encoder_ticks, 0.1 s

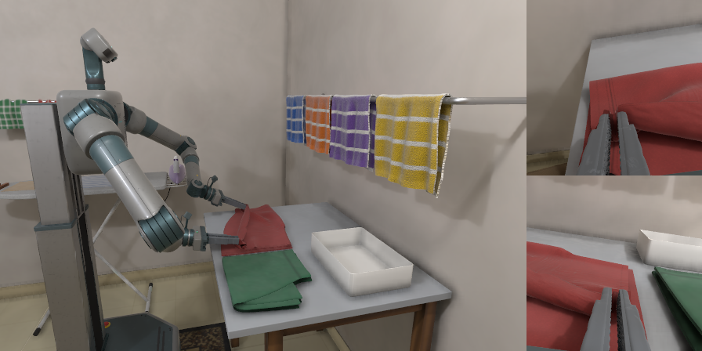R joints 39 40 -108 114 -51 -90 113, 531 -194 842, 98 0 -18, -1 -100 0, 8. L joints 58 38 -111 112 -20 -78 112, 633 188 843, 90 0 -43, 1 -100 0, 10. Torso joints 798. Base. Camera 349 -1352 1392, 24 94 -24, 97 -25 0
2490,2508,817,3346,1468,1023,3329,8,2705,2485,780,3318,1821,1157,3326,10,798,0,0,2048

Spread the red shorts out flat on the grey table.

2490,2511,817,3349,1468,1023,3329,23,2706,2487,780,3319,1821,1158,3325,25,798,0,0,2048
